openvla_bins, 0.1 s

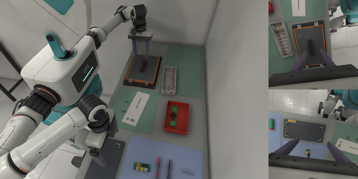R -98 220 633, 6 66 75, 25 -73 63, 128. L 42 -210 986, 7 67 74, -97 -14 22, 60. Base. Camera 1519, -6 -66 -75

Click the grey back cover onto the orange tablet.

128 128 128 128 128 128 255 126 122 123 128 128 128 120 128 128 128
